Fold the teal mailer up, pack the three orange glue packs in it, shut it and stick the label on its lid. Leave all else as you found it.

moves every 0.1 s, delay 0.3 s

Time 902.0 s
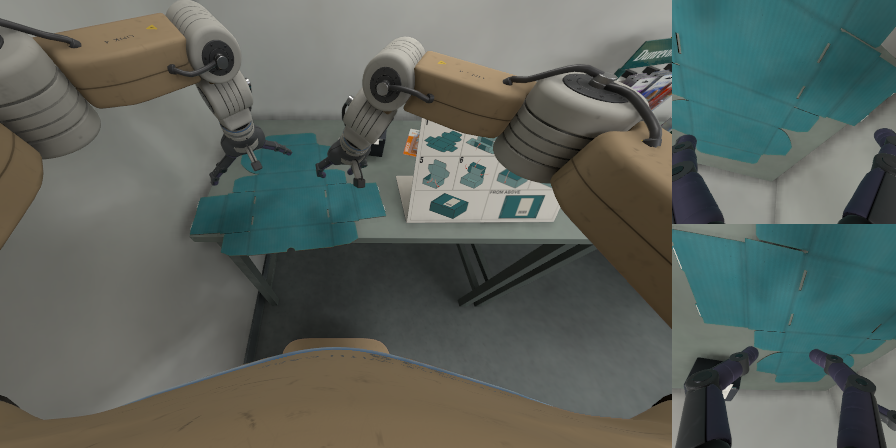C555 R499609365476587543404485476059t500462646i500537647e561543304 L443605364485594530416504446126t500598629i500402631e421529303 E500555

R507530520508511513500 L486513513505497500500t500497503i500505503
R504523510507509510500 L486514513505497500500t500496504i500505504
R503513503505505506500 L486513513505497501500t500495504i500505504
L486513513505497501500t500495504i500504503
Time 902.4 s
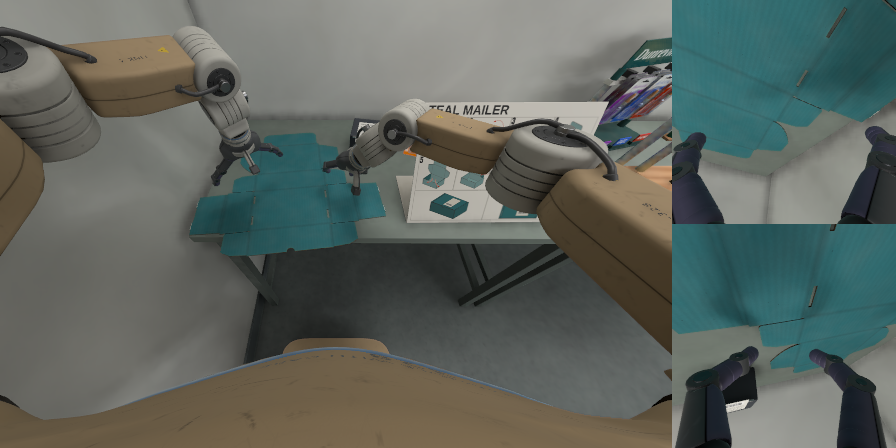C555 R502622379470576557405469491059t500462646i500537647e564556302 L437611370483592535418506443126t500594633i500408635e421532303 E500555

R501500499 L487513513505497501500t500494505i500505504
Rt500499500 L488514512505497501500t500494504i500505504
L490514510505497501500t500494504i500505504
L492513507505497501500t500493503i500509504
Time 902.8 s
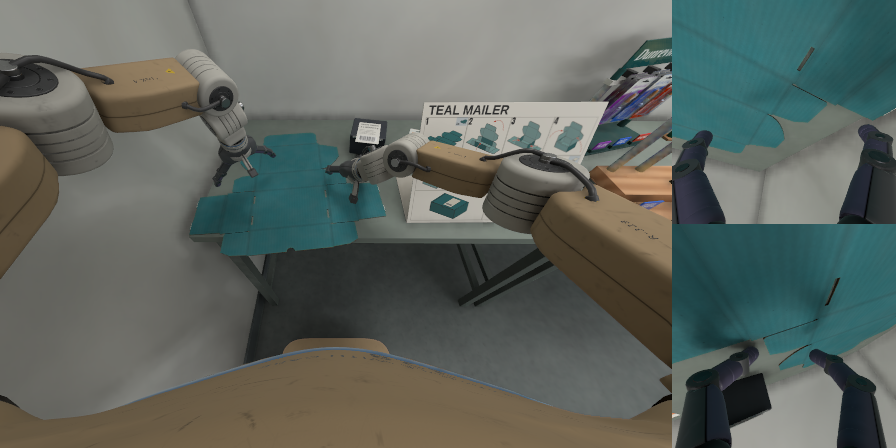C555 R503627381468571563407463495058t500463646i500537647e566561301 L431617377481590540421510440126t500588638i500413639e421538303 E500555

Rt500498500 L494513504505497501500t500483506i500525508
L496511502505497500500t500497502i500507504
L498510500t500501500
L500507499t500504499i500494499
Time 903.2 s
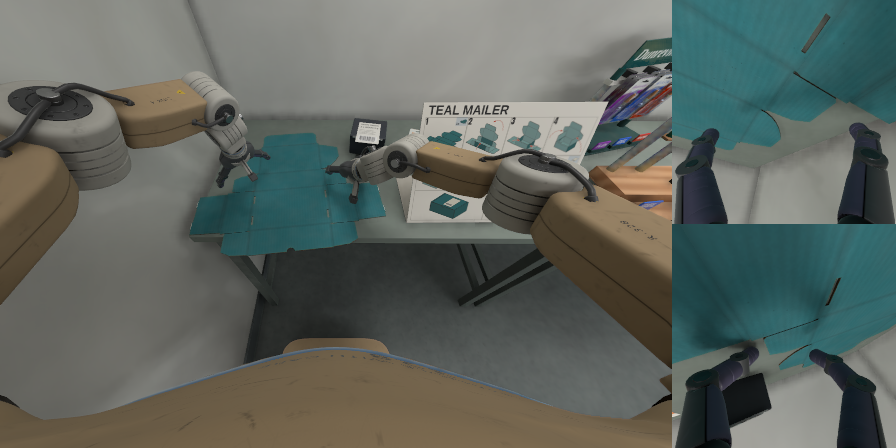C555 R503627382468571563407463495058t500463646i500537647e566561301 L427623381477587544423512437126t500580643i500421644e423543303 E500555

L500503498501500501500t500499501i500500501
Rt500498501 L500500498t500495502i500509503
Lt500498501i500500499
Li500498499
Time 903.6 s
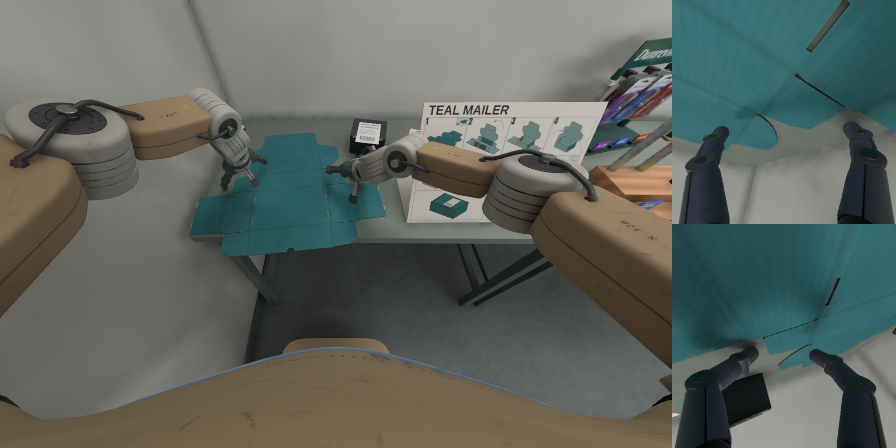C555 R503627382468570563407463495059t500462646i500537647e566561301 L426628382476585547425515436126t500577645i500426647e423546303 E500555

hold
Rt500497500
L500498497
hold
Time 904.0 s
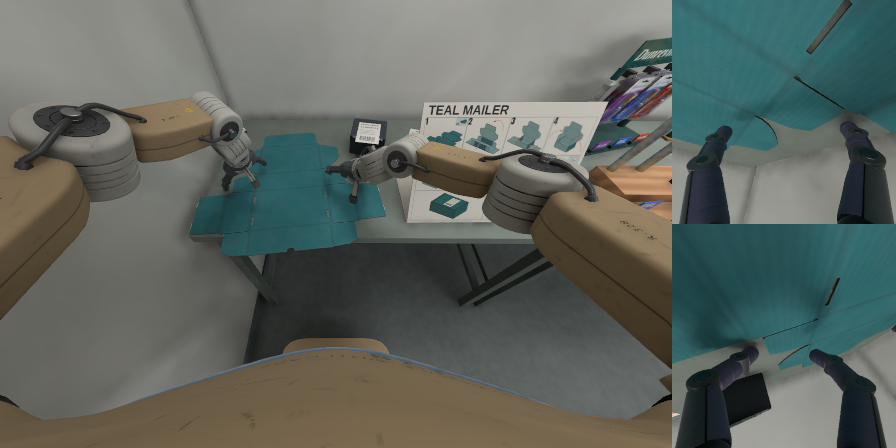C555 R503627382468570563407463495059t500462646i500537647e566561301 L426628382476585548425514436126t500574646i500428647e423546303 E500555

hold
L500498497
hold
hold
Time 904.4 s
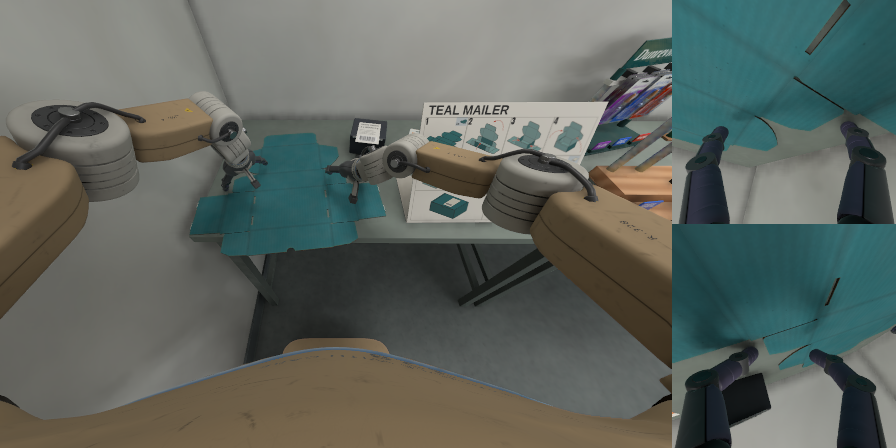C555 R503627382468570563407463495059t500462646i500537647e566561301 L426628382476585548425515436126t500574646i500426647e423546303 E500555

R501502498 L500500498
R500505497 L501505497
R498506495 L503507495
R495504491 L507507492
R495503484499499502500t500496501 L509505491
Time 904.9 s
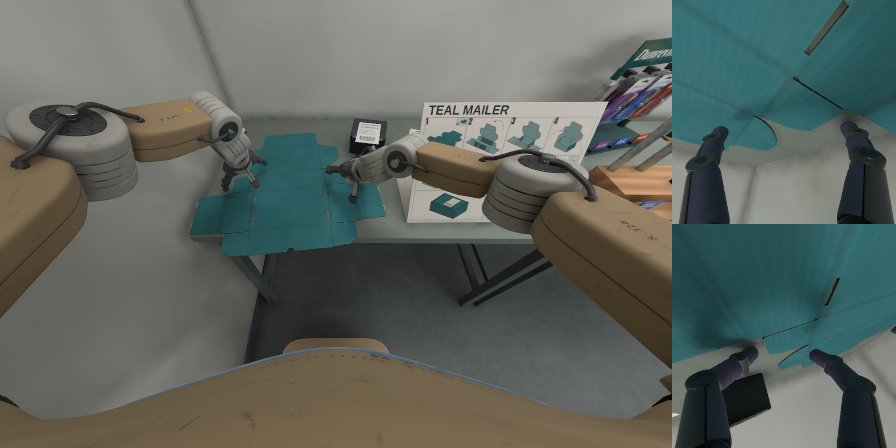C555 R503627382468570564407463495059t500462646i500537647e565561301 L426628382476585548425515436126t500574646i500426647e423546303 E500555

R499502478499498504500 L508503491499500497500
R503502472500496507500 L506502491500501497500
R506502467500495508500t500495501 L506502491500501497500t500497502
R508502463499494509500 L506502490500501498500t500496502
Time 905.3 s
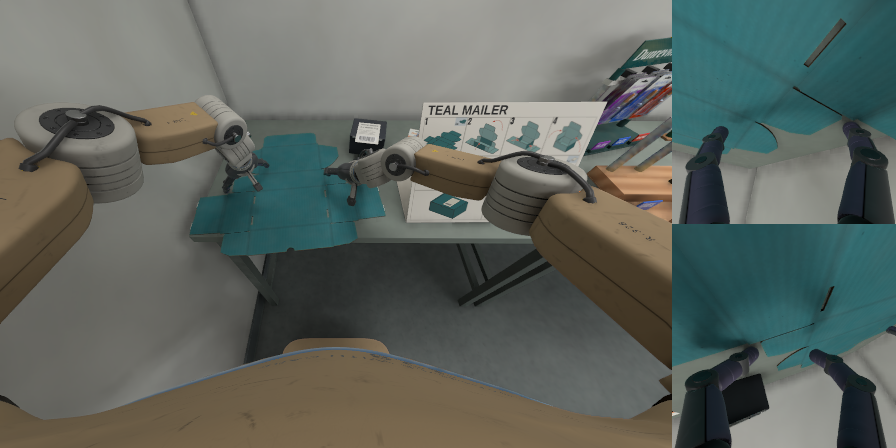C555 R501627378467570564408462494058t500463646i500537647e569562301 L428629380474584547424512436126t500577645i500426647e423546303 E500555

R508502462499494510500t500494501 L506502489500501498500
R508502461499494510500 L506502489499501497500t500496502
R508502459498493510500t500493500 L507502489499501497500t500496502
R507502458497492511500 L508503489499502498500
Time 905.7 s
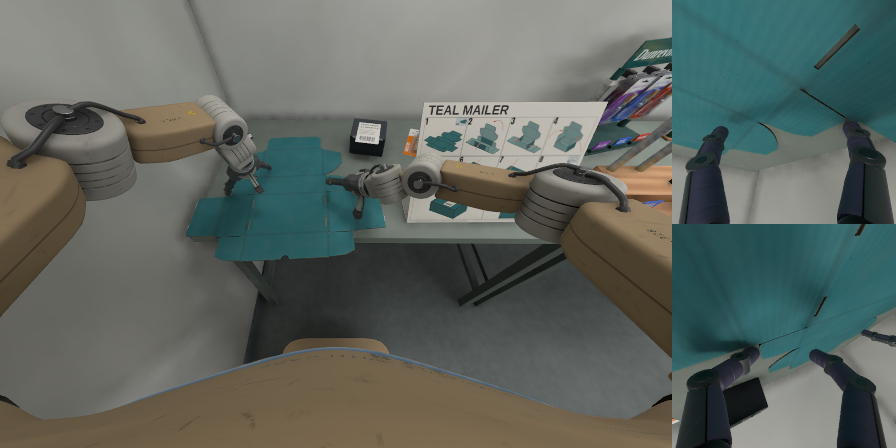C555 R503626366456565562413453487057t500464646i500537647e586566297 L430629378476585546422511438126t500576646i500426647e421545303 E500555

R507503458497492511500t500492500 L508503488
R506503464497493509500 L507502490500501498500t500496501
R503503479498496505500 L504502493
Rt500491501
